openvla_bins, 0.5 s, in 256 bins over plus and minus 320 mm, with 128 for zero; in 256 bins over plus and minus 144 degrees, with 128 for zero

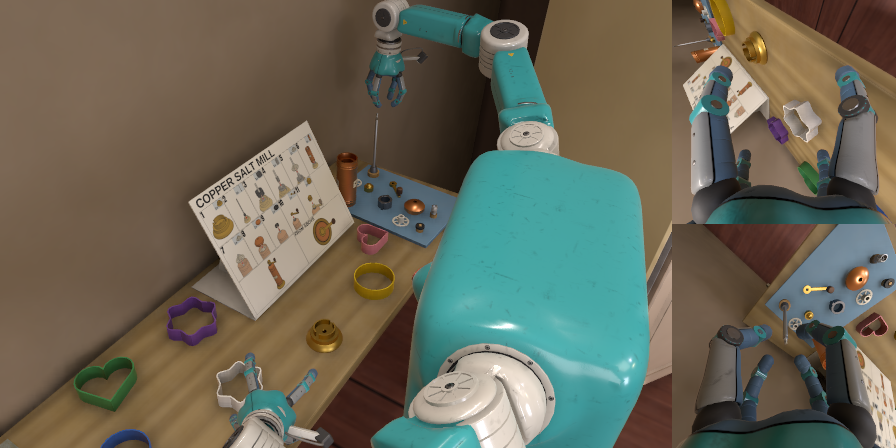R 123 -317 1449, -2 79 61, -58 49 -65, 40, tips 0 -27 123, 27 0 123, 0 27 123, -27 0 123. L -101 279 919, 0 -5 100, 51 86 4, 126, tips 0 73 123, 73 0 123, 0 -73 123, -73 0 123. Base. Camera 1697, 1 -79 -62

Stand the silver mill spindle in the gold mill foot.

123 134 130 128 128 128 81 128 128 128 128 128 128 128 128 128 128 128 128 128 128 128 128 128 128 255 128 128 128 128 128 128 128 128 128 128 128 128 128 128 128
